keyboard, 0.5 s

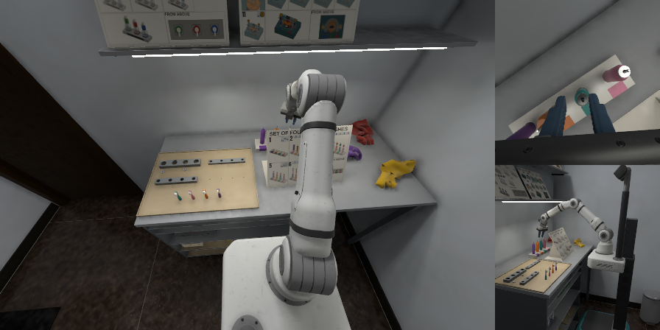R 246 570 789, 15 94 31, 90 0 -43, 30. Base. Camera 759, 0 77 63, 100 0 0

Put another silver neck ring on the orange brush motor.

> a96 r4 s16 i1 q5
